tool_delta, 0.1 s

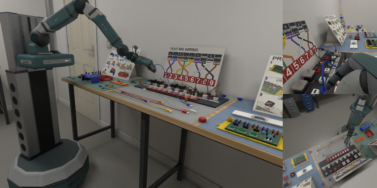R 84 159 1147, 56 68 48, 68 -5 -73, 4, tips 15 33 125, 16 59 127, 7 45 63. Base. Camera 297, 1 27 96, 100 -3 0

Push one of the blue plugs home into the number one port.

R499501501500500500496t502511497i501490497m500500501 B485500506
